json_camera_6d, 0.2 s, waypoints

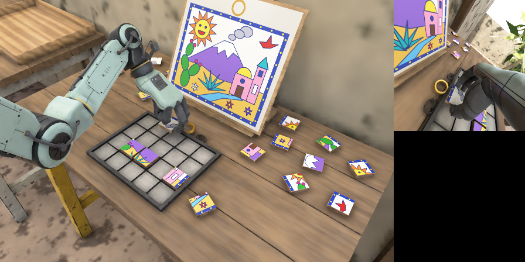R -79 -29 940, 0 73 68, 80 41 -44, 47, tips 19 22 149, 31 88 150, 8 89 150, -13 51 68. Base. Camera 674, 0 -73 -68
{"arm": {"position": [-0.079, -0.029, 0.940], "rotation": [0.603, -0.544, 0.584, 0.798, 0.414, -0.438], "gripper": 0.047, "thumb": [0.019, 0.022, 0.149], "index": [0.031, 0.088, 0.150], "middle": [0.008, 0.089, 0.150], "ring": [-0.013, 0.051, 0.068]}, "base": [0.000, 0.000, 0.000]}

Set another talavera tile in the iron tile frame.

{"arm": {"position": [-0.069, -0.014, 0.933], "rotation": [0.646, -0.520, 0.559, 0.764, 0.437, -0.476], "gripper": 0.032, "thumb": [0.020, 0.035, 0.147], "index": [0.030, 0.081, 0.149], "middle": [0.008, 0.083, 0.149], "ring": [-0.013, 0.051, 0.068]}, "base": [0.000, 0.000, 0.000]}
